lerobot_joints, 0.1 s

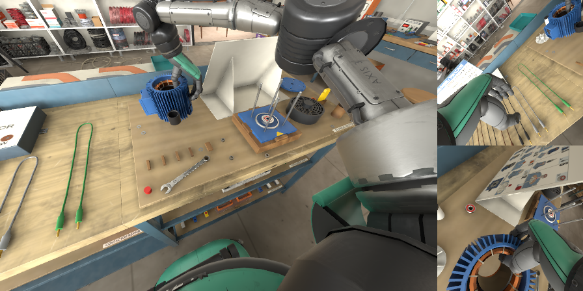R joints 116 17 -111 63 96 -100 132, 605 -135 128, 0 26 -97, -3 -97 -26, 30, tips 21 27 124, 20 73 126, 3 71 126, -12 62 121, -28 64 110. L joints 97 97 -51 129 99 -85 25, 381 325 274, -1 0 -100, -98 18 1, 40, tips 15 -19 124, 21 -74 126, 4 -75 125, -12 -75 122, -27 -77 109. Torso joints 229. Base. Head -25 43. Camera 140 -35 414, 56 -31 -77, -41 -91 6
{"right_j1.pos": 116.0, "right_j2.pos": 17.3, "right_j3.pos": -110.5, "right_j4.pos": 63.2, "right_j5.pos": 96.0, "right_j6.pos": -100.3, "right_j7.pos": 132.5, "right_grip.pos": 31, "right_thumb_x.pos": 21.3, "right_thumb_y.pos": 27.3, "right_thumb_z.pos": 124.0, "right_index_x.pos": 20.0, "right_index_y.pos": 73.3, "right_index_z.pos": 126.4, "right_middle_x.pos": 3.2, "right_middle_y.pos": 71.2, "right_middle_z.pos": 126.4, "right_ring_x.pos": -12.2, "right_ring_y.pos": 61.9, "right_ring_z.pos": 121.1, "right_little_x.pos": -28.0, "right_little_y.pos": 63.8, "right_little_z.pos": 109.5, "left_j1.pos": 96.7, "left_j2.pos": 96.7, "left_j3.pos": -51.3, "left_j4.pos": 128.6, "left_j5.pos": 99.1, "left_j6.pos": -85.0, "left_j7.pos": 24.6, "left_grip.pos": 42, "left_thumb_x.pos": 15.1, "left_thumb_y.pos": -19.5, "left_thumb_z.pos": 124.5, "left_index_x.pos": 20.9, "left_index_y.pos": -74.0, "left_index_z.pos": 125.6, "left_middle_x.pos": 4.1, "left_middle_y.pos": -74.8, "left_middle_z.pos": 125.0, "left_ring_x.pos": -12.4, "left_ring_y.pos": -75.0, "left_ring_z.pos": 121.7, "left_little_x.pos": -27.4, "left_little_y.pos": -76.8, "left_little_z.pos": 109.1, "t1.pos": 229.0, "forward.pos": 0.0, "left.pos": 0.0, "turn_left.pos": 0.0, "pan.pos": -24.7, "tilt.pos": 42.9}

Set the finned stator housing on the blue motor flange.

{"right_j1.pos": 116.8, "right_j2.pos": 19.3, "right_j3.pos": -109.3, "right_j4.pos": 65.2, "right_j5.pos": 96.8, "right_j6.pos": -99.6, "right_j7.pos": 132.9, "right_grip.pos": 16, "right_thumb_x.pos": 23.8, "right_thumb_y.pos": 78.7, "right_thumb_z.pos": 91.3, "right_index_x.pos": 19.9, "right_index_y.pos": 34.5, "right_index_z.pos": 111.3, "right_middle_x.pos": 4.6, "right_middle_y.pos": 50.4, "right_middle_z.pos": 118.3, "right_ring_x.pos": -11.6, "right_ring_y.pos": 55.9, "right_ring_z.pos": 119.2, "right_little_x.pos": -27.9, "right_little_y.pos": 64.2, "right_little_z.pos": 109.6, "left_j1.pos": 96.8, "left_j2.pos": 97.4, "left_j3.pos": -51.4, "left_j4.pos": 129.0, "left_j5.pos": 99.5, "left_j6.pos": -84.7, "left_j7.pos": 24.5, "left_grip.pos": 42, "left_thumb_x.pos": 15.2, "left_thumb_y.pos": -19.2, "left_thumb_z.pos": 124.5, "left_index_x.pos": 20.9, "left_index_y.pos": -74.1, "left_index_z.pos": 125.7, "left_middle_x.pos": 4.1, "left_middle_y.pos": -74.9, "left_middle_z.pos": 124.9, "left_ring_x.pos": -12.4, "left_ring_y.pos": -74.8, "left_ring_z.pos": 121.7, "left_little_x.pos": -27.3, "left_little_y.pos": -76.8, "left_little_z.pos": 109.1, "t1.pos": 229.8, "forward.pos": 0.0, "left.pos": -0.1, "turn_left.pos": 0.0, "pan.pos": -24.7, "tilt.pos": 42.9}
